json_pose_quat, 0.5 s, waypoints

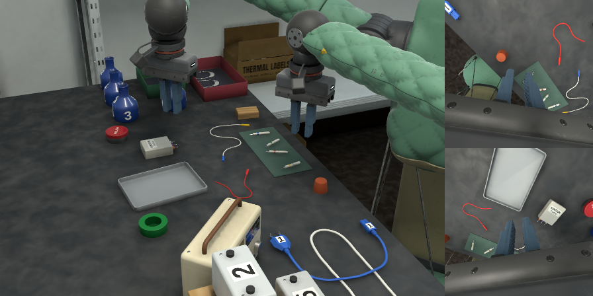R 588 -538 176, -1 0 -100, 4 -100 0, 15. L 504 -268 148, 1 0 -100, -3 -100 0, 19. Camera 1475 85 693, -75 -42 -50, -48 87 -1
{"right": {"position": [0.588, -0.538, 0.176], "rotation": [0.002, 1.000, 0.019, -0.003], "gripper": 0.015}, "left": {"position": [0.504, -0.268, 0.148], "rotation": [0.001, -1.000, 0.017, -0.003], "gripper": 0.019}}

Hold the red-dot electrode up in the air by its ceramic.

{"right": {"position": [0.593, -0.514, 0.138], "rotation": [-0.002, 1.000, 0.023, -0.001]}, "left": {"position": [0.416, -0.330, 0.086], "rotation": [-0.002, -0.892, 0.453, 0.000]}}
